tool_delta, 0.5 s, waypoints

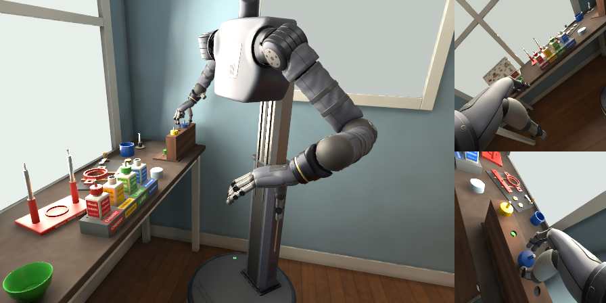R -235 416 1639, 0 100 0, -90 0 -43, 44, tips 15 18 124, 23 77 125, 6 76 125, -10 40 66, -21 39 59. L 82 347 603, -25 96 8, 92 26 -29, 96, tips 15 12 123, 21 -106 124, 4 -106 125, -13 -107 122, -28 -104 102. Base. Camera 1362, 1 33 94, 100 -4 0

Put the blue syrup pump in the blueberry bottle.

R500500502500500500489t500506500i500492500m500493500r500500500l500500501 L500500500 B500500500
